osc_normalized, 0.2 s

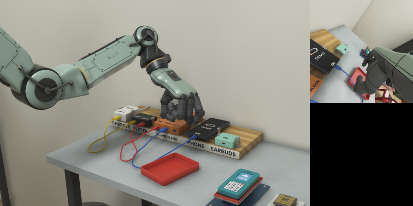R 692 -22 110, -8 -5 -100, 33 -94 2, 24, tips 22 27 128, 23 86 130, 8 53 89, -13 48 80. Base. Camera 80 -916 543, 48 81 -32, 85 -52 -3

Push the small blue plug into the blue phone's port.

[-0.087, -0.038, 0.062, 0.000, 0.000, 0.000, 0.58, 0.000, 0.000, 0.000, 0.000, 0.000, 0.000, 0.000, 0.000, 0.000, 0.000, 0.000, 0.000, 0.000, 0.000, 0.000]
